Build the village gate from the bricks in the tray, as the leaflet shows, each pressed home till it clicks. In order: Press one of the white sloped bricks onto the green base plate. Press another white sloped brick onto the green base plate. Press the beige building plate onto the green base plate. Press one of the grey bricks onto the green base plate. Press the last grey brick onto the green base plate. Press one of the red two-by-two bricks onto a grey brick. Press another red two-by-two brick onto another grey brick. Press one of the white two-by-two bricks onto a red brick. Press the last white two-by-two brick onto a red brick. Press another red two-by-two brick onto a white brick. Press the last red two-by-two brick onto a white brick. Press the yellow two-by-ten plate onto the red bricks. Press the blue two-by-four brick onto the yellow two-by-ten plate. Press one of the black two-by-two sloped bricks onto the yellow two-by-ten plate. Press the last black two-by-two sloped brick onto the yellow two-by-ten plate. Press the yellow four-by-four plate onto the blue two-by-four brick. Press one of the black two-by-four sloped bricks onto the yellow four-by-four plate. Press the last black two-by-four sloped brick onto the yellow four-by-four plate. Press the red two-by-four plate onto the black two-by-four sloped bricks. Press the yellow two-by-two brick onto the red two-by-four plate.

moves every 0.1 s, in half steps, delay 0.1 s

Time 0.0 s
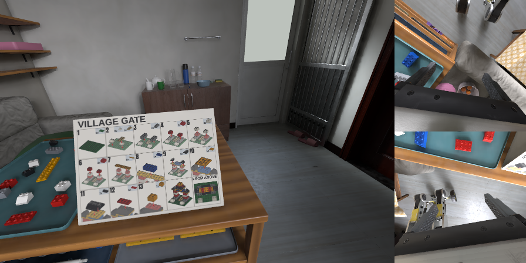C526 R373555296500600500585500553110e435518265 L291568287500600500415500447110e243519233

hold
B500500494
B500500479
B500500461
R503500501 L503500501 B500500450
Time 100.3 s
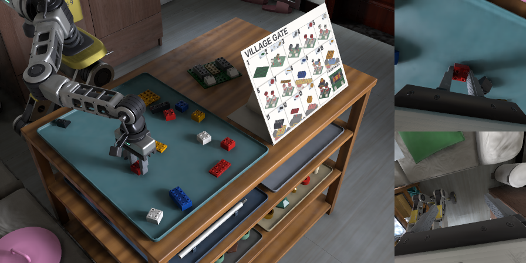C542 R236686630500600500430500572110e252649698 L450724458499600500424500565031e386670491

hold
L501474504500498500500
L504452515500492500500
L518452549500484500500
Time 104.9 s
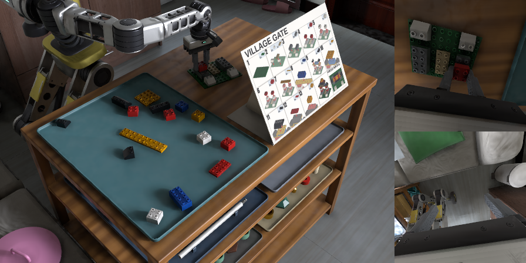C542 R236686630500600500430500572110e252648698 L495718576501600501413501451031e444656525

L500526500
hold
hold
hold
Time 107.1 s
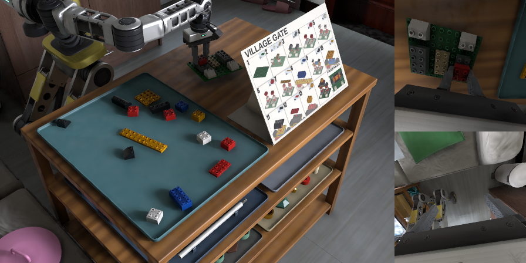C542 R236686630500600500430500572110e252648698 L495712576500600500413500451031e444655525

L500524500
L500518502
L500514500
L500510500
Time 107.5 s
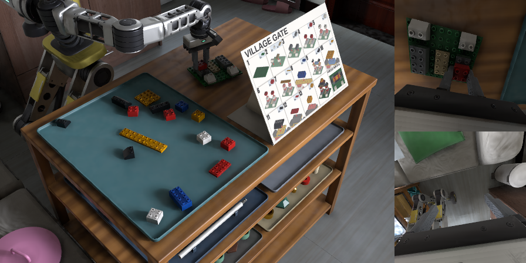C542 R236686630500600500430500572110e252648698 L495717576501600501413501451031e444656525

L500506500
L500504500
L500506500
L500508500
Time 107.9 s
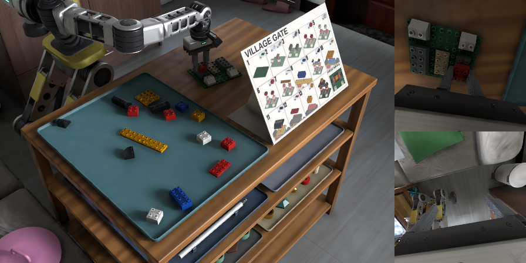C542 R236686630500600500430500572110e252648698 L495719576501600501413501451031e444656525

L500512500
L500516500
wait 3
L500508500
L500500500500500498500
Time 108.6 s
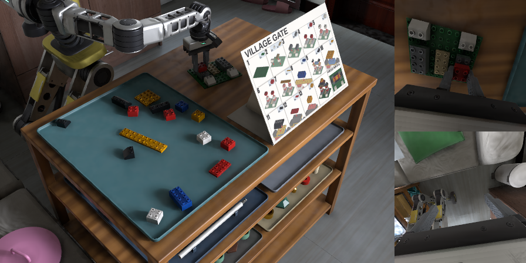C542 R235686630500600500430500572110e252648698 L495719576501600501413501451031e444656525

L500498500
L500500500500500500510
L500500500500500500500
hold
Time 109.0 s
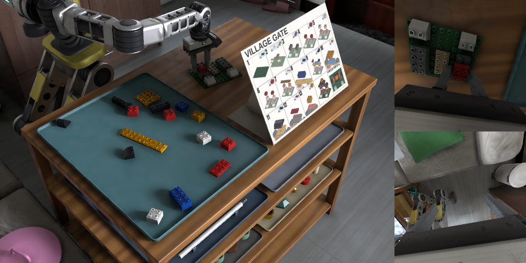C542 R236686630500600500430500572110e252648698 L495719576501600501413501451041e444656525

hold
L500496500
L500474500
L500448498
L495422489500502500500
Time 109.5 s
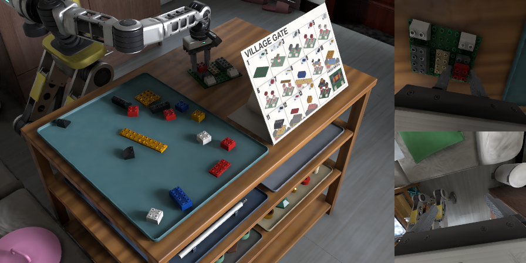C542 R236686630500600500430500572110e252648698 L495717576501600500413502451041e443656525

L489412474
L475432444500506500500
L463464414500508502505
L457496397500510502500
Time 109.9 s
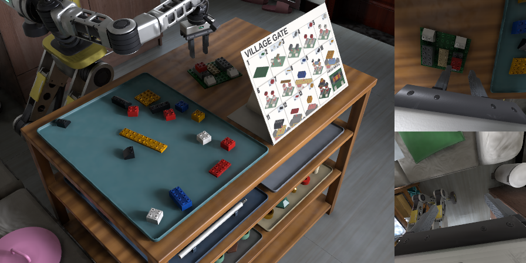C542 R236686630500600500430500572110e252648698 L493701570502600501412502453041e440655520

L455512395500508502500e430536434
L455524397500508502500
L455528399500508502500
L457530397498508502500
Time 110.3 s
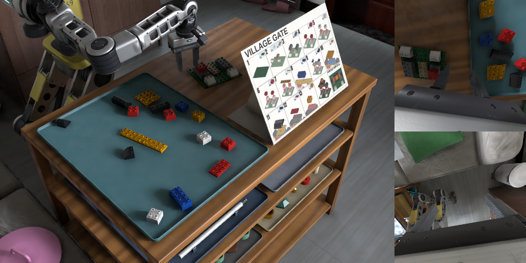C542 R236686630500600500430500572110e252649698 L483702548501600501409501459046e426661506

L457530399498508500500
L458530404498508500500e428530468
L461528412500508502500e433526475
L471522432500506502500
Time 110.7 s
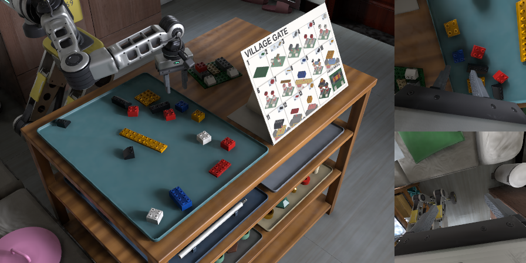C542 R236686630500600500430500572110e252649698 L474708527501600500407501464046e409667497

L481514449
L489508474500502500500
L495504491500502500500
hold
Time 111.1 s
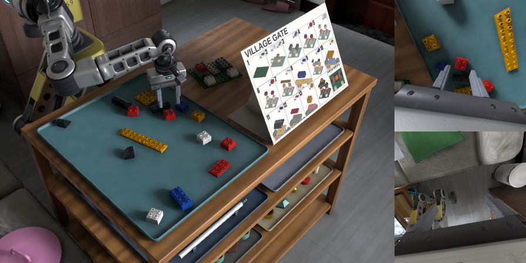C542 R236686630500600500430500572110e252649698 L469712516501600500406501467046e401669494

hold
L502522500
L502542498498500502500
L500548498
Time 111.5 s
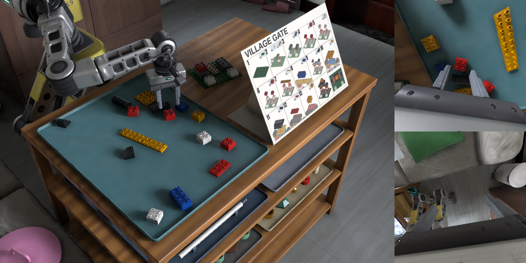C542 R236686630500600500430500572110e252649698 L469714516501600500406501467046e401669494

L500540500
L500530500
L500518500
L500510500
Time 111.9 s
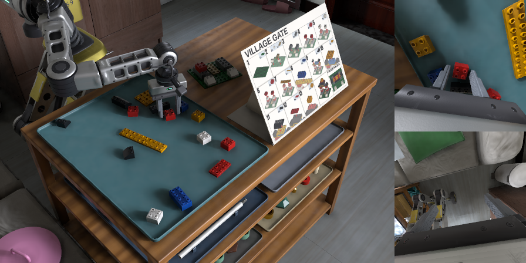C542 R236686630500600500430500572110e252649698 L469722516500600499405499467046e401670494

L502506500
hold
hold
L500500502500500500460
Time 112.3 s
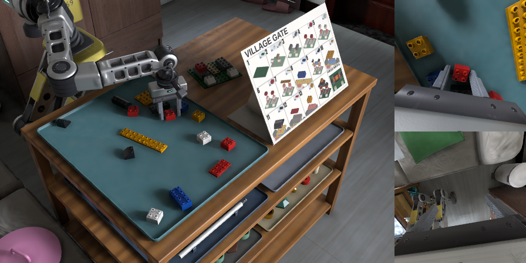C542 R236686630500600500430500572110e252649698 L470724516500600499405500467046e401670494

L498500500500500500460
L498500500500500500469
L500500500
hold
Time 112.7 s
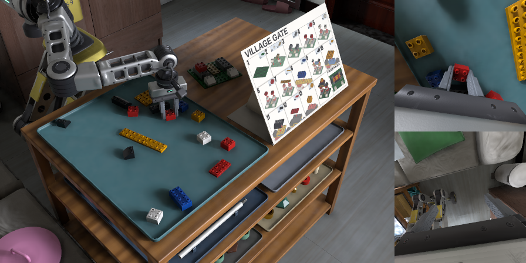C542 R236686630500600500430500572110e252649698 L470724516500600499405500467031e401670494

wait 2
L502476502
L507454511500498500500
L525452540500496500500
L545466569500494500500
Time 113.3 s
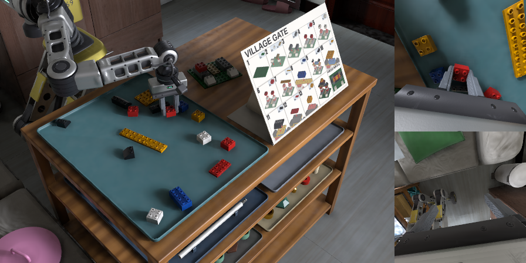C542 R236686630500600500430500572110e252649698 L470719517500600499406500467031e402669494

L559478587502494500500
L560488593502494500500
L560492595500494500500
L560494593500492498500
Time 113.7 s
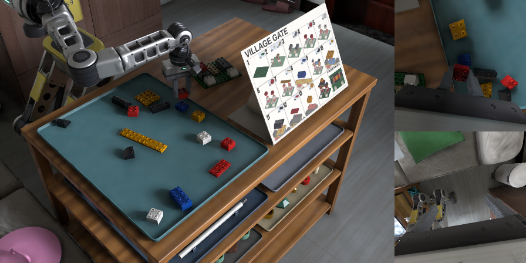C542 R236686630500600500430500572110e252649698 L481714533499600500407499463031e417664500

L560494593500492498500
L560492593502494500500
L560492593500494500500
L560494593500494498500
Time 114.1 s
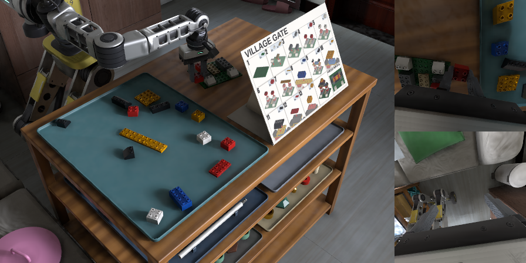C542 R236686630500600500430500572110e252649698 L494712553499600500409499458031e434658513

L560492593500492498500e557472588
L559492591502492498500e554472596
L557492586502494498500
L552494580500496498500
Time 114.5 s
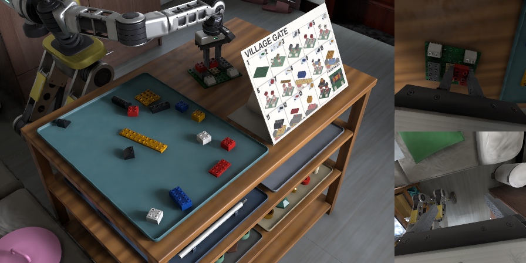C542 R236686630500600500430500572110e252649698 L507711573499600500412499453031e447652532

L540496564500496500500
L528496546500496500500
L515498522
hold
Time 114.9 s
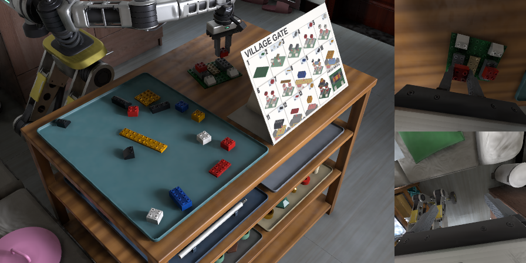C542 R236686630500600500430500572110e252649698 L516710587499600500413499451031e453651551

hold
hold
hold
hold
L502508498
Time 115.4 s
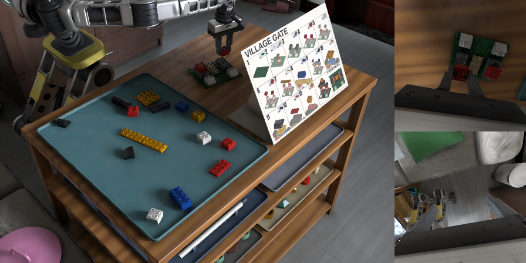C542 R236686630500600500430500572110e252649698 L516710588500600500413500451031e454651552

L502518498500500498500
L502526500
L502528498
L500524500
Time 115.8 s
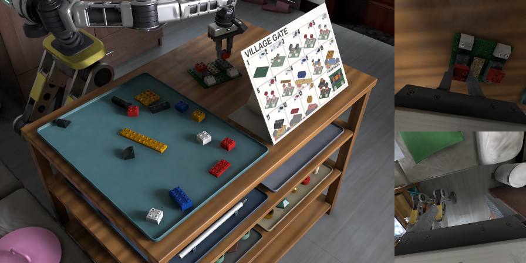C542 R236686630500600500430500572110e252649698 L517714587500600500413501451031e454652552

L500516500
L500508500
hold
hold
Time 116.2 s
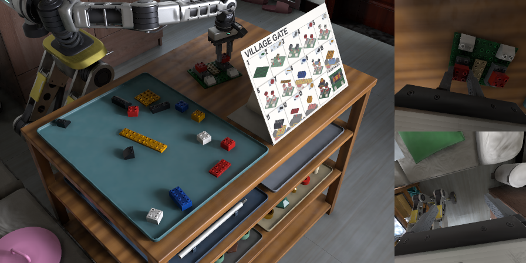C542 R236686630500600500430500572110e252649698 L517717587500600500413501451031e454654552

hold
L498502500
hold
L500502500
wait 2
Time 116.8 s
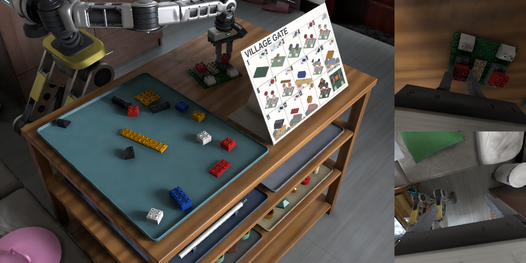C542 R236686630500600500430500572110e252649698 L516717587500600500413501451031e454654552

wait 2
L500502500
L500508500
L500512500
L500516500
L500524500
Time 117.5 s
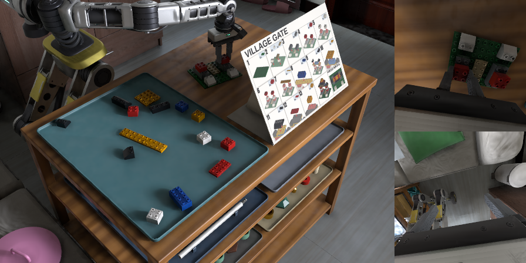C542 R235686630500600500430500572110e252649698 L516718587501600500413501451031e454654552

L500522500
L500520500
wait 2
L500510500
L500502500
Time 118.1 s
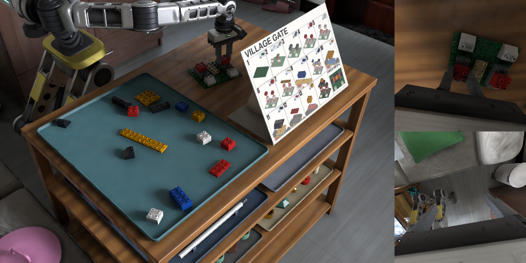C542 R235687630500600500430500572110e252649698 L516719587501600500413501451031e454654552

L500500500
L500500500500502500510
hold
hold
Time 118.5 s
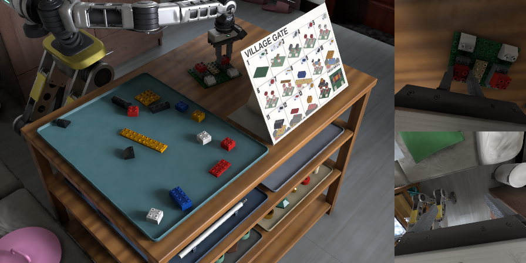C542 R236686630500600500430500572110e252649698 L516719587500600500413501451037e454654552

hold
L500494500
L500474500
L497452496
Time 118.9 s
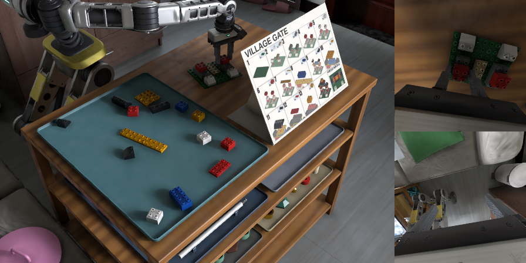C542 R236686630500600500430500572110e252649698 L516718587500600500413500451041e454654552

L477444473500498500500
L457450446500496500500
L440472423500496500500
L433492414500496500521
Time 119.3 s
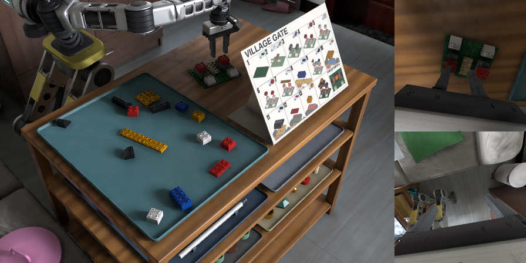C542 R236686630500600500430500572110e252649698 L510707580501600500413501450041e451650542

L436504409500496502500
L442506404500496502500
L451508399500496502500
L459508396500496502500
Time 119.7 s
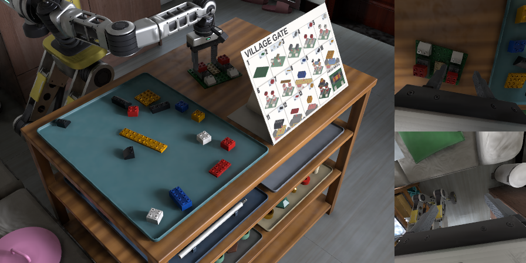C542 R236686630500600500430500572110e252649698 L497707560501600500415501447062e440655520

L466508393500496502500
L472506391500496502500
L478506390500496500500
L487506389498496500500
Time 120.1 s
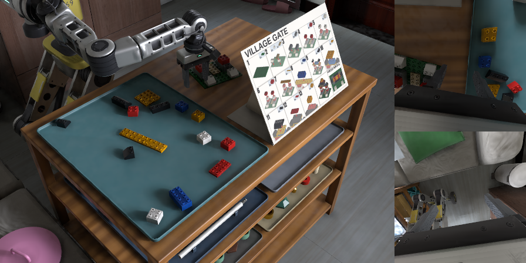C542 R236686630500600500430500572110e252649698 L491709537500600501417501445062e427662507

L495508388498496502500
L503508387500496502500
L513508389500496500500
L522506392498496500500
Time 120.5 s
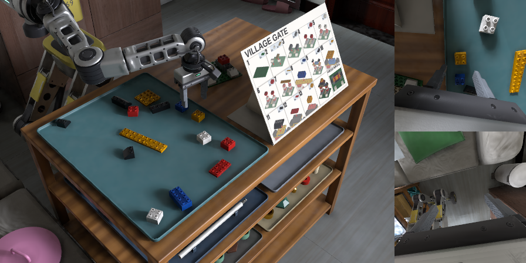C542 R236686630500600500430500572110e252649698 L490710513500600501418500442062e420665502

L528506399
L530504409498496500500
L524504429
L519502450
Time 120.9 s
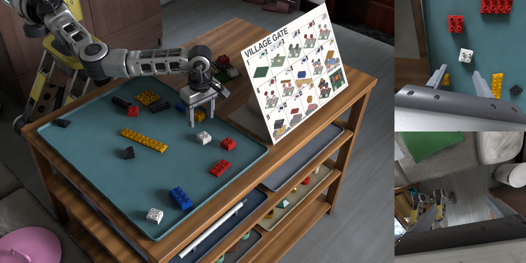C542 R236686630500600500430500572110e252649698 L495711493500600501420500440062e423663504

L512502473
L505500491
hold
hold
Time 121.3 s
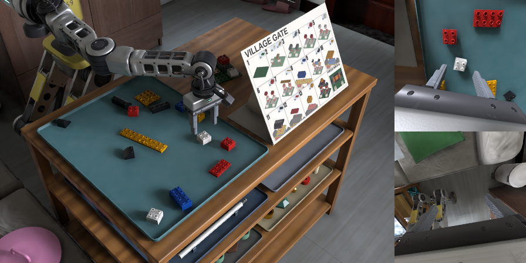C542 R236686630500600500430500572110e252649698 L497712488500600500420500440062e427661507

L502524502500498500500
L502546502
L502550500500498500500
L500540500
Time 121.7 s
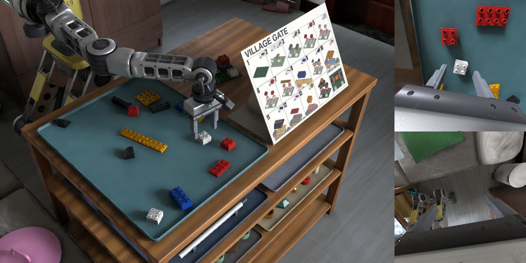C542 R236686630500600500430500572110e252649698 L497718488500600500421500439062e427661507

L500528500
L500518500
L500510500500500498500
L500506500
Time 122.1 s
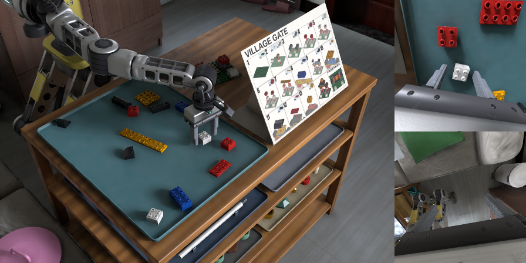C542 R236686630500600500430500572110e252649698 L497723488500600500421500439062e428661507

hold
hold
L500500500
L500500500500500500460
L500500500500500500460
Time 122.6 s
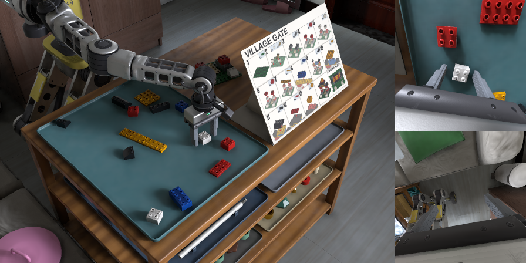C542 R236686630500600500430500572110e252649698 L497724488500600500421500439062e428662507

L500500500500500500460
L500500500500500500470
hold
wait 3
L500478502
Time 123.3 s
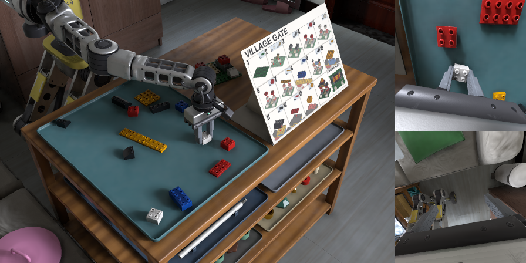C542 R236686630500600500430500572110e252649698 L497724488500600500421500439031e428662507

L497458510
L485454538500502500500e472516480
L475462569500504502500
L470474589500504500500
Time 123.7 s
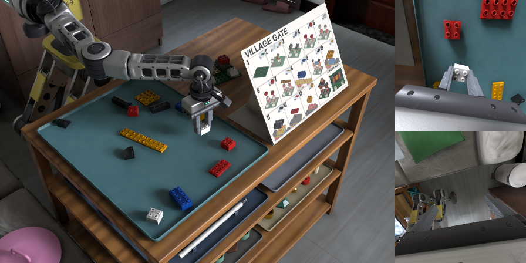C542 R236686630500600500430500572110e252649698 L495716493501600500420501440031e424663505

L469484595500504502500
L475490600502506502500
L482490605502506502500
L492490606502504502500
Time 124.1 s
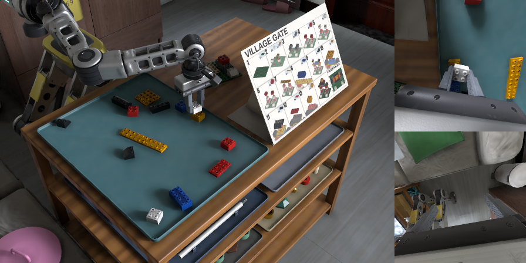C542 R236686630500600500430500572110e252649698 L490712513501600499418500443031e419666501

L502490605502504502500
L510492604502504500500
L517490603500504500500
L521490602500504500500
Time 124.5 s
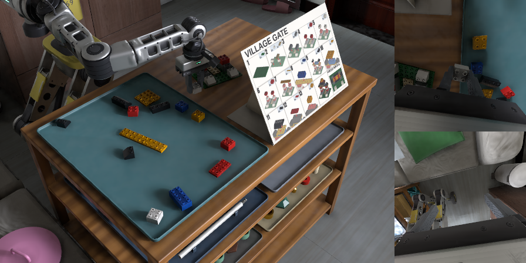C542 R236686630500600500430500572110e252649698 L491710536500600500416500445031e424663504

L521488602502506500500
L517488601502506500500
L515486601500504500500
L509486596500504500500
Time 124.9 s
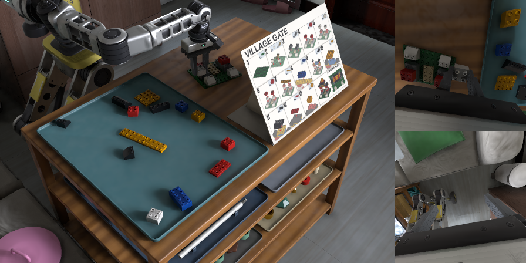C542 R236686630500600500430500572110e252649698 L495708557500600500414500449031e435657514

L503488585
L499490566500502500500
L500492548500502500500
L501496524
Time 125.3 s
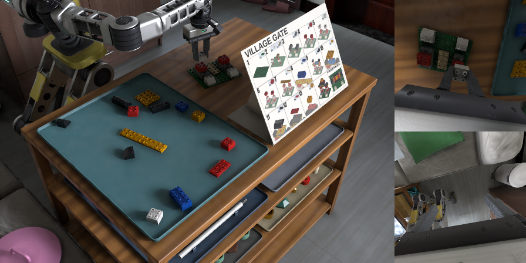C542 R236686630500600500430500572110e252649698 L495705574500600499413499450031e443653524

L501498508
L500500500502500500500
hold
L500502498
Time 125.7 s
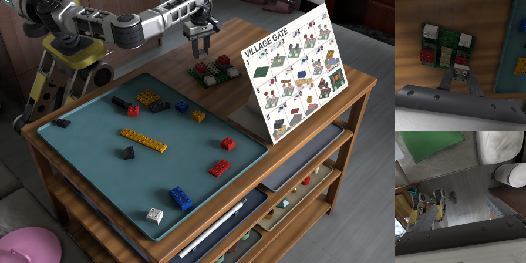C542 R236686630500600500430500572110e252649698 L495705576500600500413500451031e444652526

L500510498500500498500
L500520498
L500526500
L502528500
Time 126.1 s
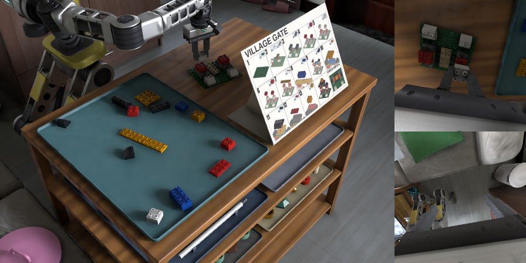C542 R236686630500600500430500572110e252649698 L495708575500600500413501451031e443653525

L502524500
L500518500
hold
hold
